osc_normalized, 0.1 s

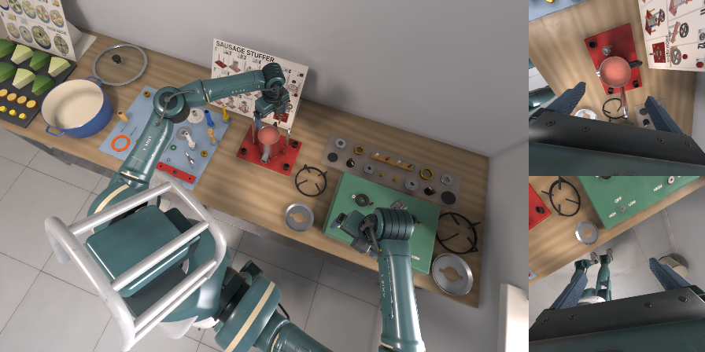R 355 -323 384, 0 0 -100, 0 -100 0, 110. L 594 115 267, 1 -2 -100, 97 -26 1, 106. Base. Camera 135 -178 1081, 30 20 -93, 60 -80 2

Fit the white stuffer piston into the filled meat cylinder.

[0.000, 0.000, 0.000, 0.000, 0.000, 0.000, -1.00, -0.009, 0.052, -0.019, 0.000, 0.000, 0.000, -0.92, 0.000, 0.000, 0.000]
